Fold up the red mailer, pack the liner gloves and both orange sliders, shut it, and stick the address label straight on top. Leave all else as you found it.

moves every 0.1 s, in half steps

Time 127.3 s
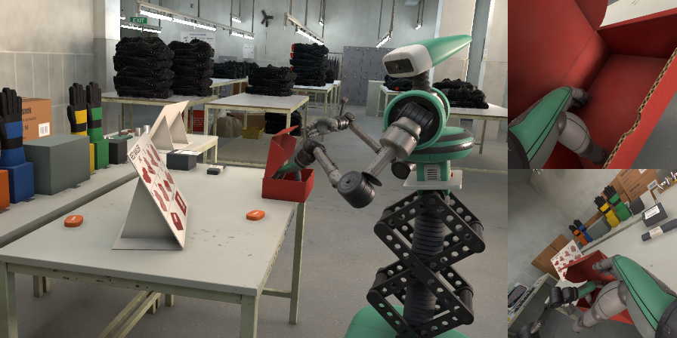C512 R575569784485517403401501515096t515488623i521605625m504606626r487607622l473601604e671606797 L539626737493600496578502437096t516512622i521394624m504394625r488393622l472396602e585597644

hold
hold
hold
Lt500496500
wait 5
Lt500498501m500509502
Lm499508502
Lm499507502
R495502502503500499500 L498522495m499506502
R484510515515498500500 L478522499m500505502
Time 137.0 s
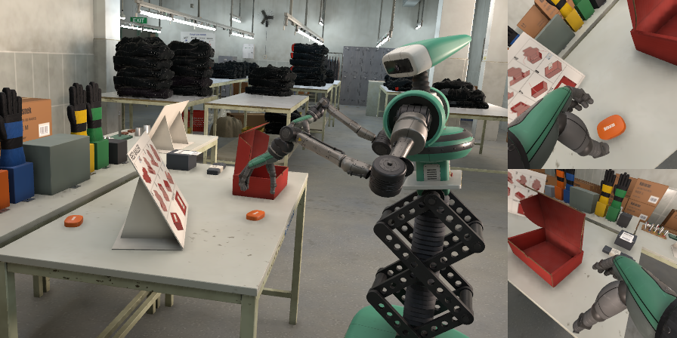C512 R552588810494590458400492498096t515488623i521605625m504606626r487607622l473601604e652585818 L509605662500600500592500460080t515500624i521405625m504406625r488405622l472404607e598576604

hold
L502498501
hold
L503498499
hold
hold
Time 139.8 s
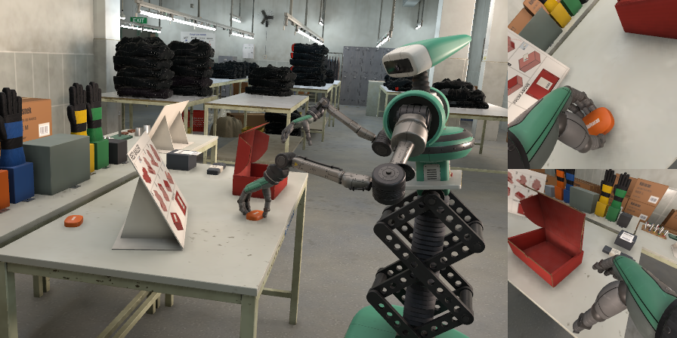C512 R552588810494590458400492498096t515488623i521605625m504606626r487607622l473601604e652585818 L507626663500600500589500454045t515485625i521426625m504425626r488425622l472425609e600583607

Lt500491499i500502499m500498499
Lt501483497i500505498m500499498
Lt501482497i500507499m500502499r500502499
Lt501482497i500511499m500506499l500502500
Li500512498l500503500
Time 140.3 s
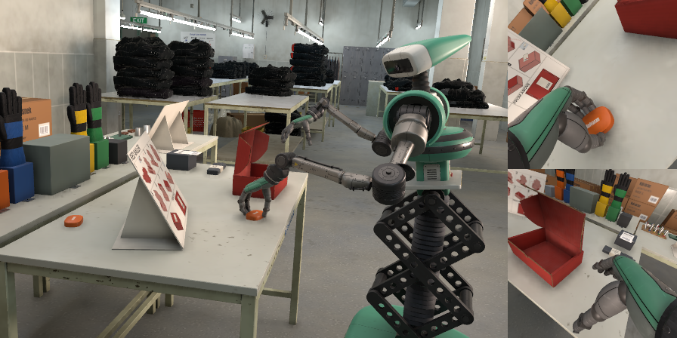C512 R552588810494590458400492498096t515488623i521605625m504606626r487607622l473601604e652585818 L507626663500600500589500454043t516483624i521425626m504424625r487427622l472427609e600583607

Lm500506499
Lt500483497
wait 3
L501496498
L501480498
L500460500
L503440499
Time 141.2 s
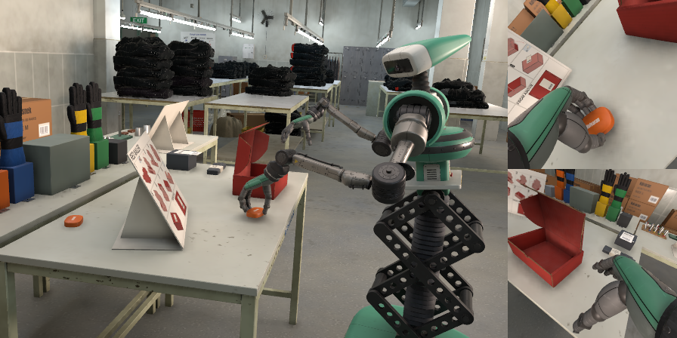C512 R552588810494590458400492498096t515488623i521605625m504606626r487607622l473601604e652585818 L507622663500600500589500454043t516483624i521426625m504425625r487427621l472429609e600581607

L509428495
L511422494
L511428494
L506456496
L503484499
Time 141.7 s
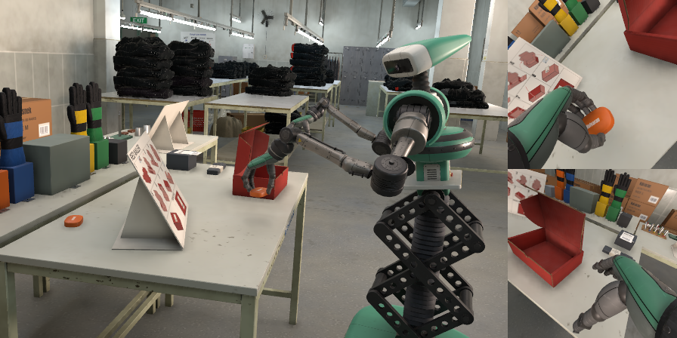C512 R552588810494590458400492498096t515488623i521605625m504606626r487607622l473601604e652585818 L510605661500600500589500454043t516483624i521426625m504425625r487427621l472429609e599575603

hold
hold
L517486539502500501500
L535470578503500503500
L542462594502500505500
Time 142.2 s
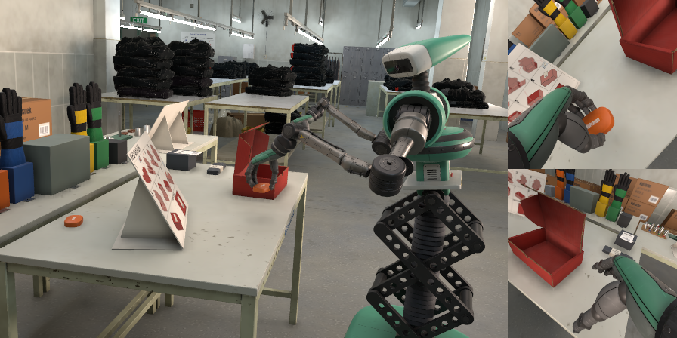C512 R552588810494590458400492498096t515488623i521605625m504606626r487607622l473601604e652585818 L513601669499600501589502454043t516483624i521426625m504425625r487427621l472429609e597576604

L544462595502500505500
L542464594503500503500
L542464594503500503500
L542466594504500506500
L540470595504502506500
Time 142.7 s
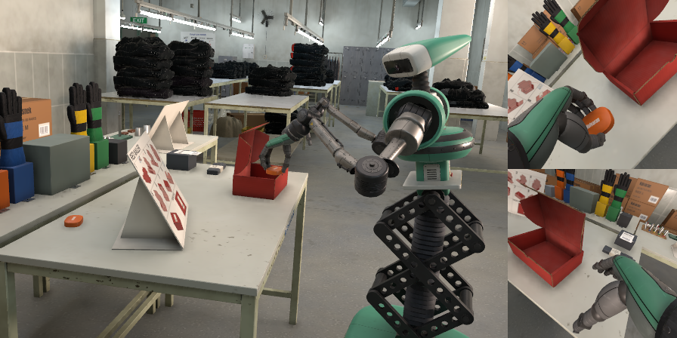C512 R552588810494590458400492498096t515488623i521605625m504606626r487607622l473601604e652585818 L524592695494600503589507454043t516483624i521426625m504425625r487427621l472429609e587580614

L534490599503502503500t499482497
L527512603503500503500
L525524604503500503500
L526524602505500504500
L526522596505500504500
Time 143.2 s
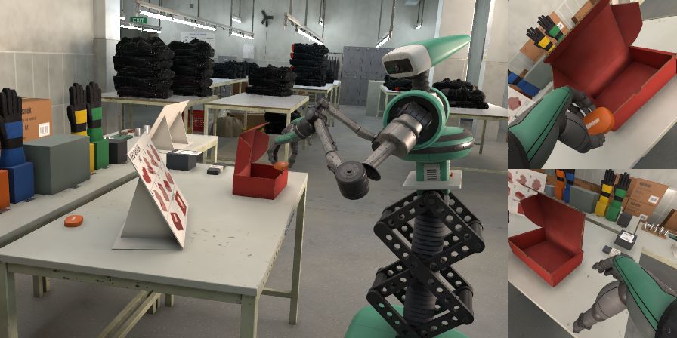C512 R552588810494590458400492498096t515488623i521605625m504606626r487607622l473601604e652585818 L532594722490599505588511454043t515484624i521426625m504425625r487427621l472429609e579588635

L519520588503500503500
L485518566498500499500
L447516544496500494500
L419516529496500489500
L412520523496502489500
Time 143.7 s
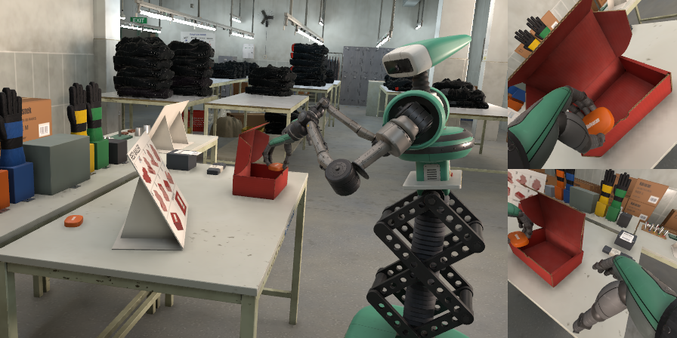C512 R552588810494590458400492498096t515488623i521605625m504606626r487607622l473601604e652585818 L525599738493600504589508454043t515484624i521426625m504425625r487427621l472429609e574589652

L426538517495500491500
L447560511496500494500
L461578508498500495500
L469584505500500496500
L482568501
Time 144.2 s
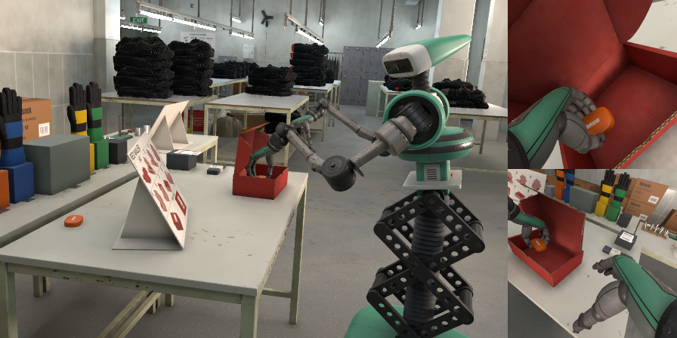C512 R552588810494590458400492498096t515488623i521605625m504606626r487607622l473601604e652585818 L511615742500600500589500454043t515484624i521426625m504425625r487427621l472429609e573588659

L493548497
L499536497
L501532498
L501520498
hold
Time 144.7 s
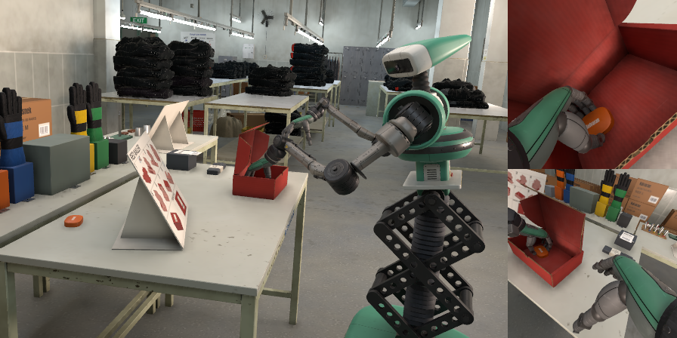C512 R552588810494590458400492498096t515488623i521605625m504606626r487607622l473601604e652585818 L510625742500600501589500454043t515484624i521426625m504425625r487427621l472429609e576591659

hold
R543502511509508500500 Lt501486498i499508499m500503500r500501500
R587502522518514499500 Lt500495500i500503500m500501500
R606500527523516497500 Lt500501500i500499500m500499500r500499500l500499500
R607500525523516497500e608500510 L501500498t500501500i500499500m500498500r500498500l500498500
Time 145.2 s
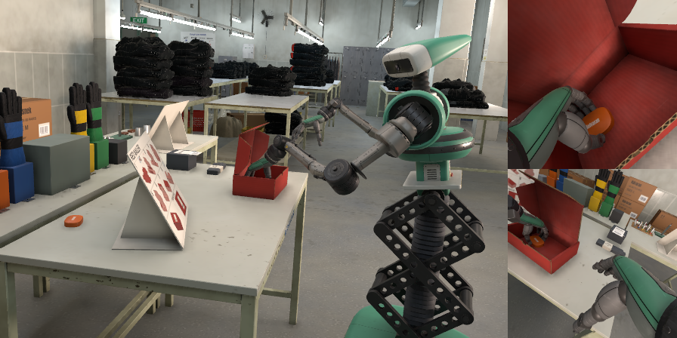C512 R567588815491594469400492505096t515488623i521605625m504606626r487607622l473601604e667586821 L510625742500600501589500454045t515485625i521425625m504424625r487427621l472429609e576591659

R605504524524516496500e606498498 L501476498t500502500i500498500m500498500r500498500l500497500
R605504524522516495500e603500488 L501446498t500502500i500498500m500497500r500497500l500497500
R605502524524516496500e595504475 L510422498501500503500t500505500i500494500m500495500r500493500l500493500
R605504524524516496500e586516461 L521420492501500503500t500509500i500489500m500490500r500487500l500484500
R605502526524516496500 L524418491502500505500t500513500i500485500m500486500r500483500l501483499
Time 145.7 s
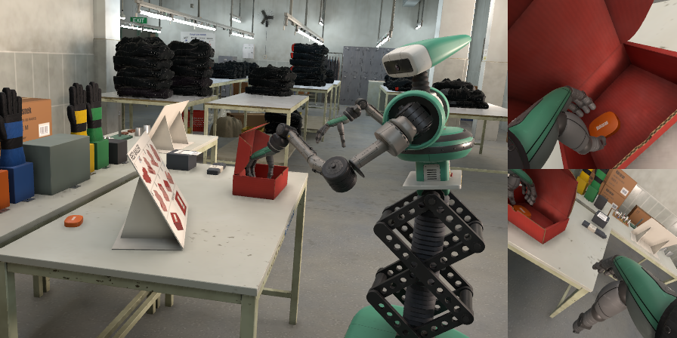C512 R594589822490599491402492519096t515488623i521605625m504606626r487607622l473601604e694588815 L512611741499600501589502454057t515490625i521419625m504418625r487419622l472419610e573588658

R598502525521516497500 L530424492502500505500t500516500i500483500m500483500r500482500l501484497e489484486
R563504516512510497500 L555448486504500506500t500517499i500485500m500482500r500482500l500487495
R525502507 L581470478505500509500t500513498i500489499m500486499r500489500l500491496
R504500502502500496500 L592484472506500511500i500492498r500493500l499493496
L588486468504498511500m500496500r500496500l499494497
